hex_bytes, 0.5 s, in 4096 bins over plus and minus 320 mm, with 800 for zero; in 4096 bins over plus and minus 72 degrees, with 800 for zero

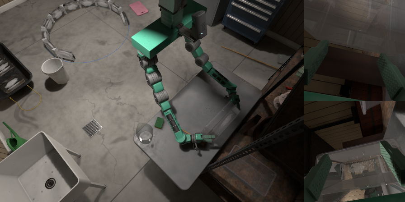R 450 1390 385, 100 1 -1, -1 100 0, 87. L 695 1387 618, -3 -1 -100, 0 100 -1, 88. Base. Camera 2233, -2 88 47, 100 2 0

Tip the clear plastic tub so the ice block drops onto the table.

8017FB8038108037ED2148007F680381680781A209800800800
